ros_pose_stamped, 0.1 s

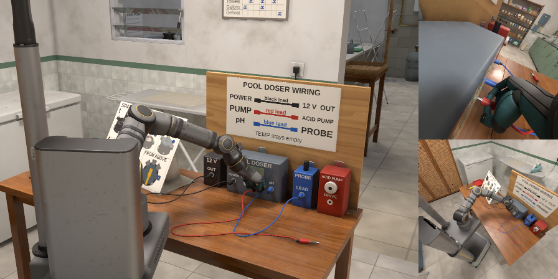R 480 -356 41, 38 -10 -92, -49 -86 -11, 1, tips 11 29 89, 16 48 92, 6 38 53. Base. Camera -1040 -353 725, 95 10 -31, 11 -99 0
pose: {position: {x: 0.4799, y: -0.3555, z: 0.0406}, orientation: {x: -0.944, y: 0.260, z: -0.201, w: 0.001}}
gripper: {position: 0.0011}
thumb: {thumb_x: 0.0107, thumb_y: 0.0293, thumb_z: 0.0891}
index: {index_x: 0.0157, index_y: 0.0482, index_z: 0.0919}
middle: {middle_x: 0.0057, middle_y: 0.0378, middle_z: 0.0530}
base: {forward: 0.0000, left: 0.0000, turn_left: 0.000}

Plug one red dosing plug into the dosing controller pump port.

pose: {position: {x: 0.4879, y: -0.3559, z: 0.0409}, orientation: {x: -0.945, y: 0.256, z: -0.203, w: 0.002}}
gripper: {position: 0.0000}
thumb: {thumb_x: 0.0173, thumb_y: 0.0487, thumb_z: 0.0782}
index: {index_x: 0.0193, index_y: 0.0283, index_z: 0.0781}
middle: {middle_x: 0.0057, middle_y: 0.0379, middle_z: 0.0530}
